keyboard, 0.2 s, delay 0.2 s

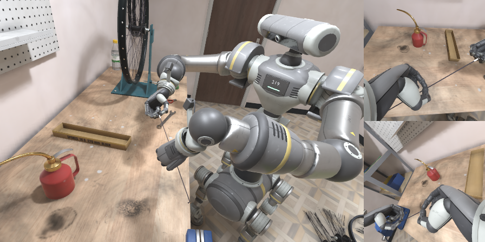R -29 323 511, 36 30 -88, -88 41 -22, 0, tips 14 31 90, 16 45 92, 5 36 58, -8 35 51, -18 34 46. L 23 367 398, 20 74 64, 86 -45 25, 0, tips 15 -33 91, 16 -43 92, 6 -37 57, -8 -34 51, -18 -34 47. Camera 1413, 7 54 84, 99 -13 0

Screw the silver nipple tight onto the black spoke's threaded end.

R> d1 r1 w1 i8 e7 l21
